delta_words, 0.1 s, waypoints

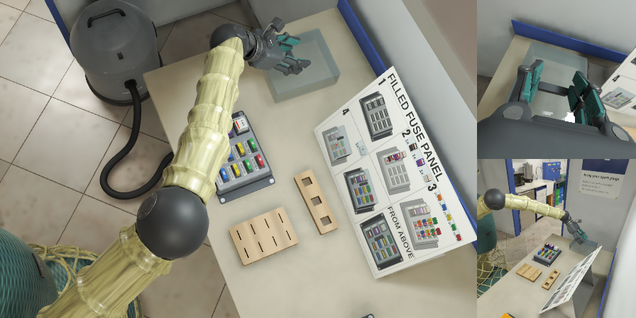R 170 1138 696, 72 64 27, 34 1 -94, 55. Camera 1297, 2 94 34, 100 -2 0

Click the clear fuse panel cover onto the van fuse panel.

R left 23 up 5 near 30 cw 13 close 10
